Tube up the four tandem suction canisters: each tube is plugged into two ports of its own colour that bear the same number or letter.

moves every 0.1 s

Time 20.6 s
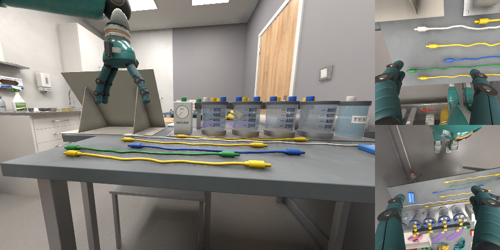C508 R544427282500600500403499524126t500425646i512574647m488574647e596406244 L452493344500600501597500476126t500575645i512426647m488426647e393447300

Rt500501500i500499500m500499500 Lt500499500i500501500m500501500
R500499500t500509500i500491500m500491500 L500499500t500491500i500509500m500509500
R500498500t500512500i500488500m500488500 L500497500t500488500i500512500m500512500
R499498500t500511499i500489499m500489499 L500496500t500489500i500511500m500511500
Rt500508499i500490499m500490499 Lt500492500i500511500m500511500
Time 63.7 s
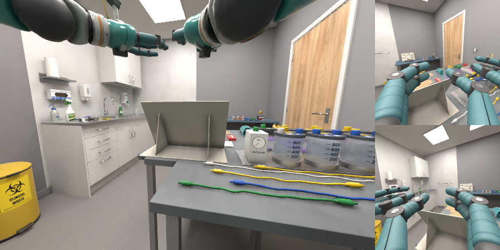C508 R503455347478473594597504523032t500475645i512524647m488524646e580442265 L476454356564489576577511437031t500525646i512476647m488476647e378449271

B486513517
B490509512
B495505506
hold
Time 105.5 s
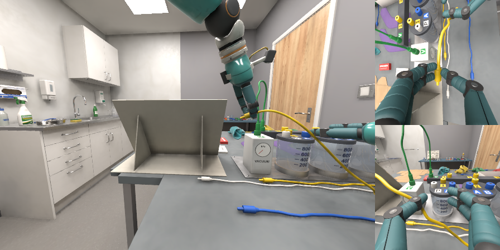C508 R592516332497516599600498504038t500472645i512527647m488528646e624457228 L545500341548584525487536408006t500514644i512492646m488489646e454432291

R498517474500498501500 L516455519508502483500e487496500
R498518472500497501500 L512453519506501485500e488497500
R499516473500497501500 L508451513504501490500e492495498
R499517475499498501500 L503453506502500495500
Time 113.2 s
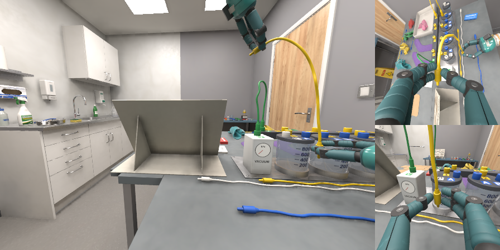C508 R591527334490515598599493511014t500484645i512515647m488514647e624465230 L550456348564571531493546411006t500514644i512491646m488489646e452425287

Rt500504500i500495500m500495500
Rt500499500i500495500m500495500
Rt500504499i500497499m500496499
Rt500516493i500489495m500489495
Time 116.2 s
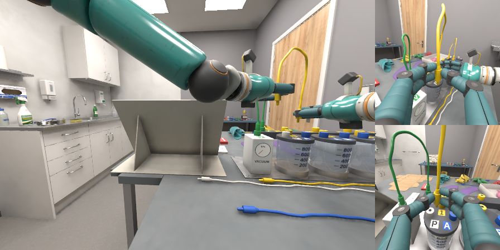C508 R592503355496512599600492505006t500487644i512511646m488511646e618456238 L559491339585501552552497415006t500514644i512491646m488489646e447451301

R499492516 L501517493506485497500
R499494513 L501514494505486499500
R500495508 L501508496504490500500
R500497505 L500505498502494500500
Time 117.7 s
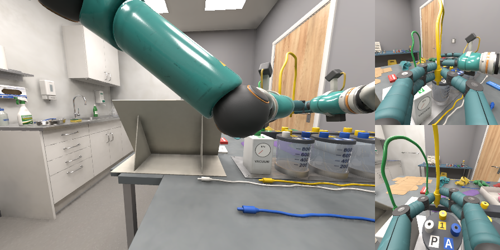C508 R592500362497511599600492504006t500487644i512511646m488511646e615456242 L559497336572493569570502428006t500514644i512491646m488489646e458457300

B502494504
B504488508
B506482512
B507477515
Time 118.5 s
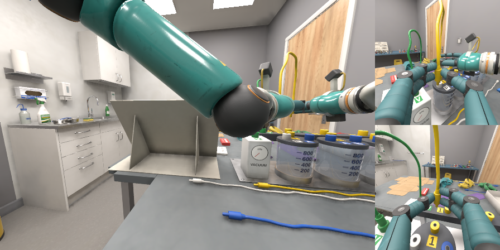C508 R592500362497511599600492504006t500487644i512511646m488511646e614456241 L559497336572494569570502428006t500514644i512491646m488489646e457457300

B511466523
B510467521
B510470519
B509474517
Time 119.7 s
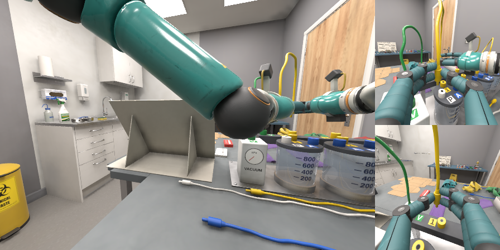C508 R592500362497511599600492504006t500487644i512511646m488511646e615456242 L560498336572494570570502428006t500514644i512491646m488489646e458457300

R507508501498502499500 L506514500499499502500
R506512501497502499500 L505516501499499502500
R504514501 L502513501
R501512501 L502507500500499501500
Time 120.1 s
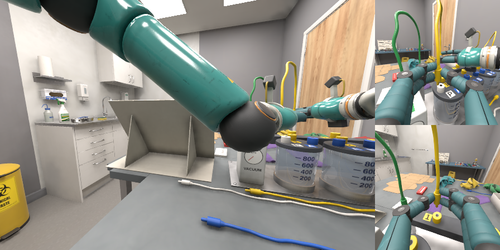C508 R594505362500515599600491502006t500487644i512511646m488511646e615457243 L561504337571496570570502429006t500514644i512491646m488489646e461461300

R500508500
R500504500 L501501500
R500502500
hold
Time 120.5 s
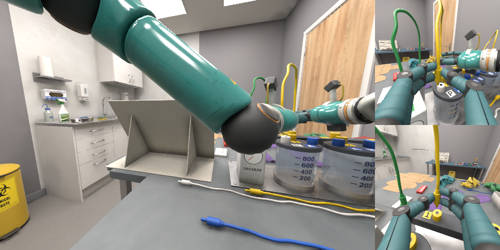C508 R594507362500515599600491502006t500487644i512511646m488511646e615459244 L562505337570496571571503430006t500514644i512491646m488489646e462461300

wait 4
L499500500
hold
hold
hold
R500505500
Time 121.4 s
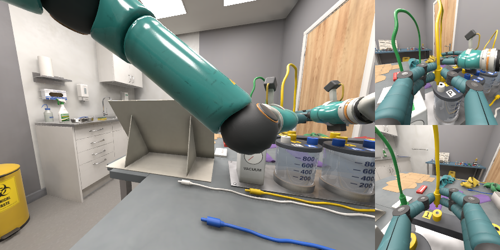C508 R594507362500515599600491502006t500487644i512511646m488511646e615459244 L561505337570496571571503430006t500514644i512491646m488489646e462461300

R501510500500500499500
R501512500 L500501501
R500510500
R500510500 L500500500
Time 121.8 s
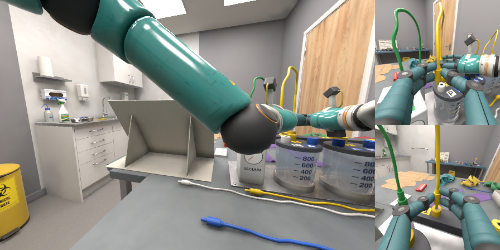C508 R595512362500515599599490502006t500487644i512511646m488511646e615462245 L561505337570496571571503430006t500514644i512491646m488489646e462461300

R500509500
R500508500
R499509500499500500500
R499509500
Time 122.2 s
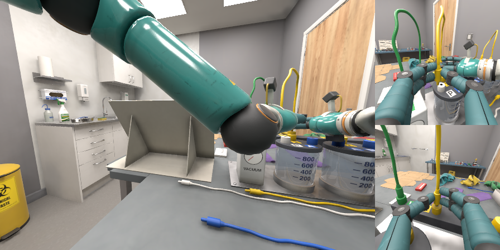C508 R595514362500514599599490501006t500487644i512511646m488511646e614464246 L561505337570496571571503430006t500514644i512491646m488489646e462461300

hold
hold
R500509499
R500512499t500531481i500474487m500474486
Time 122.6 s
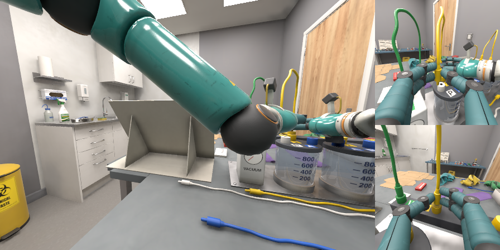C508 R595515363500513599599490501006t500487644i512511646m488511646e614465246 L561505337570496571571503430006t500514644i512491646m488489646e462462300

R499516499t500532480i500473486m500473485
R499520499
R499522499i500472485m500472485
R500521499t500532480
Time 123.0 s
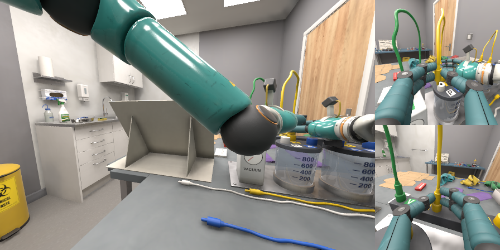C508 R595516363500512599599489501006t500488644i512511646m488511646e614467247 L561505337570496571571503430006t500514644i512491646m488489646e462462300

hold
hold
R499516499
R499510499
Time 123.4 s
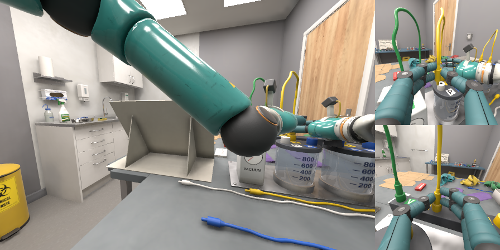C508 R595516363500512599599490501006t500488644i512512646m488511646e614467247 L561506337570496571571503430006t500514644i512491646m488489646e462462300

R500506500
R500503500
hold
R500503500
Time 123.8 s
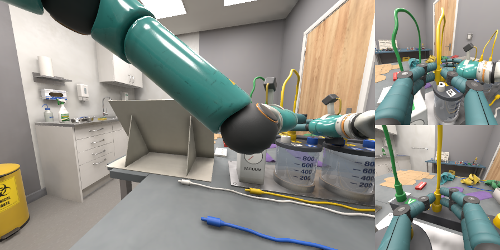C508 R595516362500514599599490501006t500488644i512511646m488511646e614465246 L561505337570496571571503430006t500514644i512491646m488489646e462461300

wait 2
Rt500531480i500473485m500473485
Rt500522487i500481490m500481490
Rt500503497i500498497m500498497
Rt500489501i500511500m500511500
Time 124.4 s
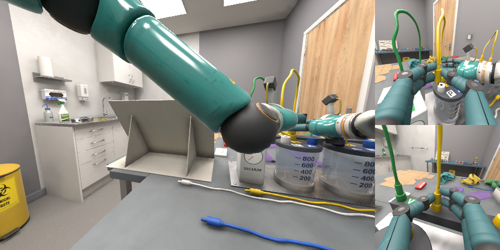C508 R595516362500514599599490502007t500488644i512512646m488512646e614465246 L561504337570496571571503430006t500514644i512491646m488489646e462461300

Rt500487502i500512501m500513501
Rt500486502i500512501m500513501
Rt500494501i500506500m500506500
R500500500t500499500i500501500m500501500
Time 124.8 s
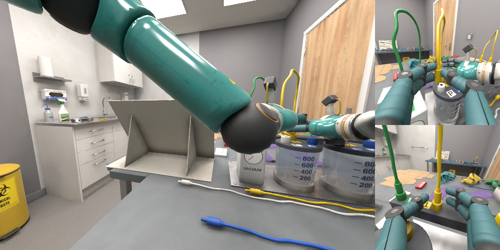C508 R595516362500515599599490502033t500474645i512524646m488525647e614465246 L561505337570496571571503430006t500514644i512491646m488489646e462461300

hold
R500500497 L502501501
R500499493 L504502502
R500496487 L506502504
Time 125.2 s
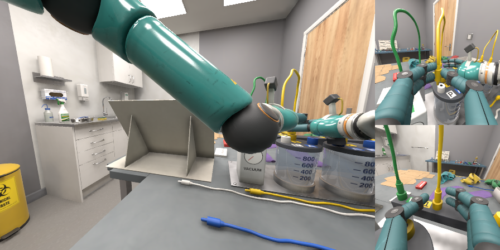C508 R595516361500515599599490502032t500475645i512524646m488524647e615464245 L562505337570496571571503430006t500514644i512491646m488489646e462461299

R502493481 L509502506
R511484474500501500500 L512501508
R519476468500502500500 L514502510
R517469465 L515504512
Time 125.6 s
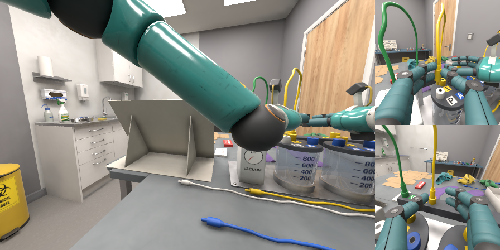C508 R599509350502515599599490500032t500475645i512524646m488524647e621458234 L567505341570496571571503430006t500514644i512491646m488489646e466463299

R509466465501499500500 L517505514500500501500
R496470470 L526499516
R487479476500498501500 L533494517
R486487483e500488488 L525500512
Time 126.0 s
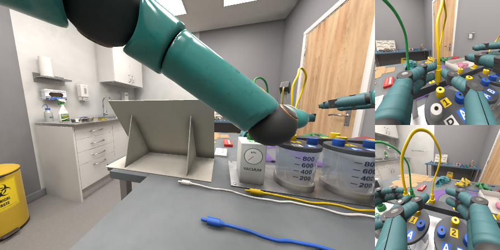C508 R598496336500514599600490501032t500475645i512524646m488524647e625450220 L578505348570496571571504430006t500514644i512491646m488489646e474468295

R489493488499500500500e499490493 L513508505499501499500
R491497493 L504510502
R495498496 L500506501500500500500
R498500498 L500504499
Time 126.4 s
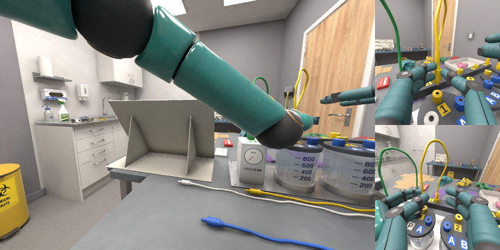C508 R595494332500515599600490502032t500475645i512524646m488524647e625448217 L581508349571496571571503429006t500514644i512491646m488489646e477472294

L501502499
hold
hold
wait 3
R500501501
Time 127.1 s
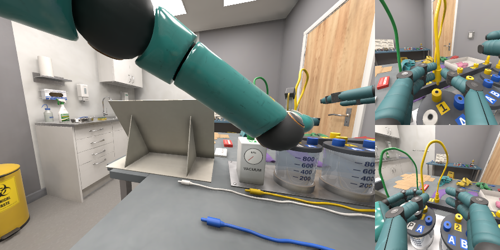C508 R594494332500515599600490502032t500475645i512524646m488524647e625448217 L581508349571497571571503429006t500514644i512491646m488489646e477472294

hold
hold
hold
L499505500500500501500
L499509501
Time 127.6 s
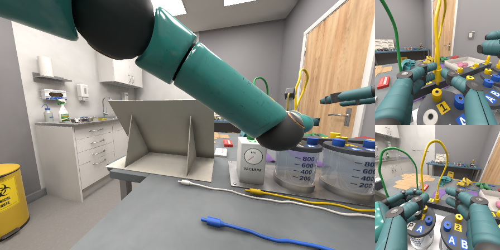C508 R594494332500515599600490501032t500475645i512524646m488524647e625448218 L581509349571497571571503429006t500514644i512491646m488489646e477473294

L499511501499500501500
L500510500
L500509500
L500509500
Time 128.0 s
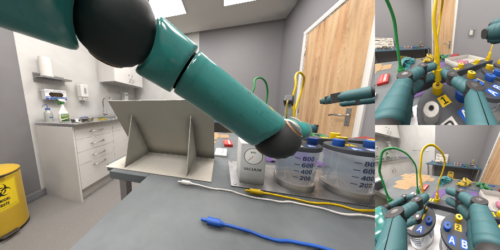C508 R594494332500515599600490502032t500475645i512524646m488524647e625448218 L581513349571498571571503429006t500514644i512491646m488489646e478475294

L500509500
L500510500
L500510500
hold
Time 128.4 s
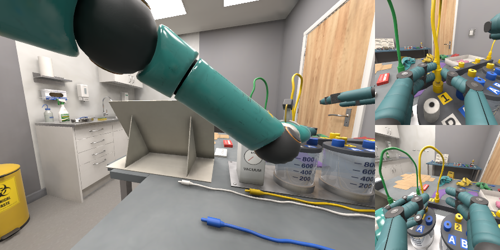C508 R594494332500515599600490501032t500475645i512524646m488524647e625448218 L581515350571497571571503430006t500514644i512491646m488489646e478478294

L501506500
hold
Lt500470483i500523488m500524488
L500509500t500468480i500525486m500526486
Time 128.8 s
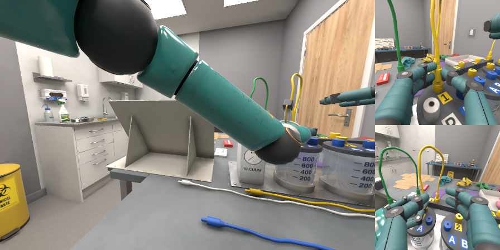C508 R594494332500515599600490502032t500475645i512524646m488524647e625448218 L581515350570497571571503430006t500514644i512491646m488489646e478478294

L500513500i500526486
L500517500t500468480m500527486
L500520500
L500523500i500526485
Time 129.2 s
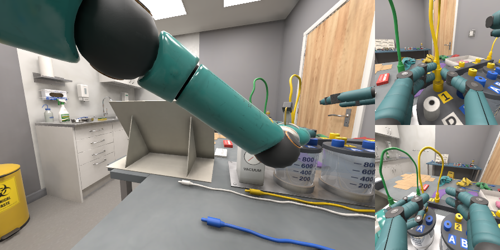C508 R594494332500515599600490501032t500475645i512524646m488524647e625448218 L581516350570495571571503430006t500514644i512491646m488490646e479480293

L501525499
L501521500
L501520500
R502502503 L501502503500500500500
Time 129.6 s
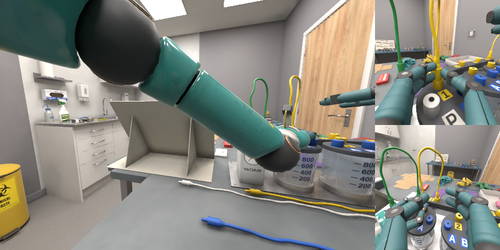C508 R594495333500515599600490501032t500475645i512524646m488524647e625448219 L581517350570495571571504430006t500514644i512491646m488490646e480481293

hold
hold
L501503502499500501500
L501503503
